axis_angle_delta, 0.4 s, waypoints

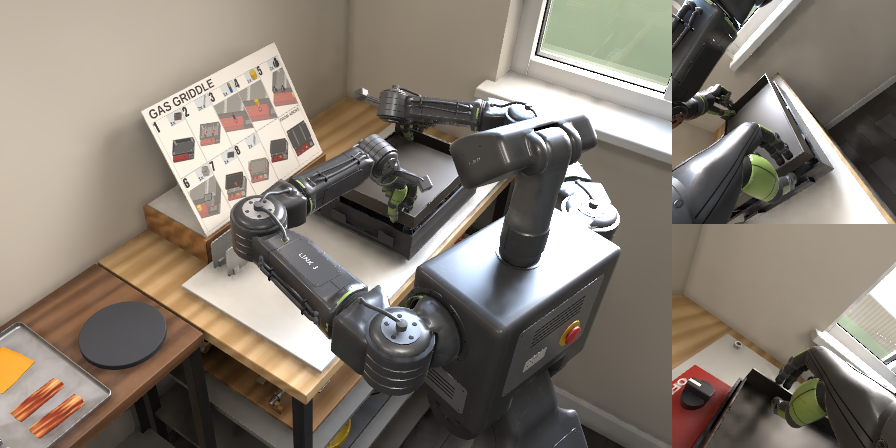R 632 -402 1019, 11 -28 -95, 25 -92 30, 18, tips 15 31 124, 23 63 125, 6 63 125, -10 40 62, -21 39 56. L 420 -152 1016, 3 4 -100, -26 96 3, 18, tips 15 -31 124, 24 -64 126, 6 -63 125, -10 -40 62, -21 -39 56. Base. Camera -370 677 1929, 59 -49 -64, -62 -78 2

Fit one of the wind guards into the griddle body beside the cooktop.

right position: 0.0 4.4 4.4; rotation: 0.06 0.15 0.99 7.6; thumb: 0.0 0.0 0.1; index: 0.1 0.1 0.0; middle: 0.0 0.0 0.1; ring: 0.0 0.0 0.3; little: 0.0 0.0 0.2
left position: 1.1 4.0 5.3; rotation: -0.17 -0.03 0.99 2.4; thumb: 0.0 0.1 0.0; index: 0.0 0.0 0.0; middle: 0.0 0.0 0.0; ring: 0.0 0.0 0.3; little: 0.0 0.1 0.3
base: 0.0 0.0 0.0
